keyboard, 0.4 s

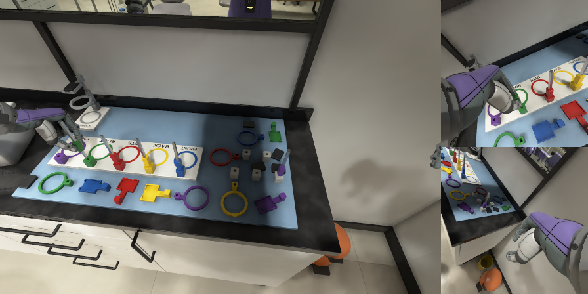R 403 292 198, 0 100 0, -45 0 89, 17, tips 15 24 124, 15 69 125, 7 43 74, -10 40 66. L -373 389 350, 25 97 -5, -12 -2 -99, 2, tips 15 -34 124, 16 -58 125, 7 -45 63, -10 -43 56. Base. Head 6 49. Camera 496, 0 75 66, 100 0 0

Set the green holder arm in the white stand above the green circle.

L> f9 x2
